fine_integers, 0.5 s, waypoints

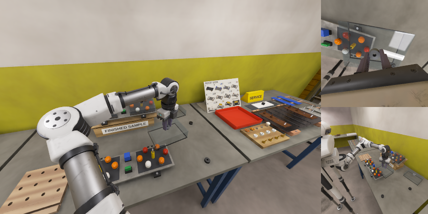R 659 -186 191, 1 0 -100, 51 -86 0, 29. Base. Camera 256 -26 584, 81 -25 -53, -29 -96 0
65939,-18647,19127,30278,8266,110,2930,0,0,0

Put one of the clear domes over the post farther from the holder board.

60828,-9432,16965,30819,6336,107,2147,-4,25,1
